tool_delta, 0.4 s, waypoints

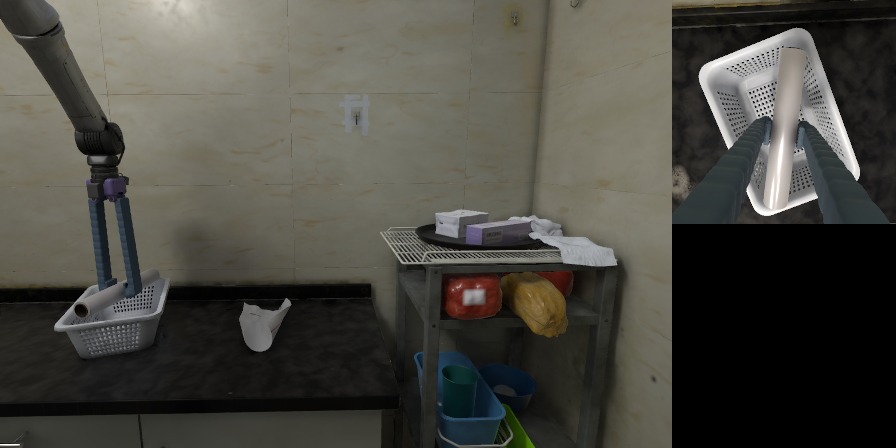R -612 348 985, 0 100 3, 99 0 -14, 46. Camera 489, 0 17 99, 100 1 0

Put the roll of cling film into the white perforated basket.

R499500530501500499497
